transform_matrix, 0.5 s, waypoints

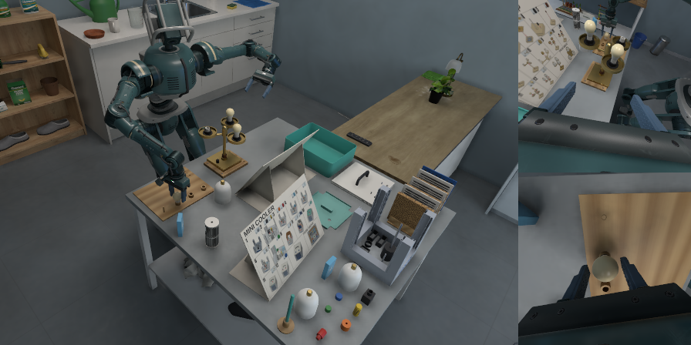R 525 -370 56, -2 0 -100, -98 -18 2, 56. L 394 263 309, 14 -81 -57, -99 -17 0, 99. Base. Camera 1527 -1063 1193, -48 61 -63, 74 67 8
right matrix: 0.178 -0.984 -0.018 0.525 -0.984 -0.178 -0.001 -0.370 -0.002 0.018 -1.000 0.056; gripper: 0.056
left matrix: 0.100 -0.986 0.136 0.394 -0.561 -0.169 -0.810 0.263 0.821 0.005 -0.570 0.309; gripper: 0.099
base: 0.000 0.000 0.000

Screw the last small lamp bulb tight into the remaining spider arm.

right matrix: 0.178 -0.984 -0.023 0.525 -0.984 -0.178 0.004 -0.370 -0.008 0.022 -1.000 0.054; gripper: 0.016
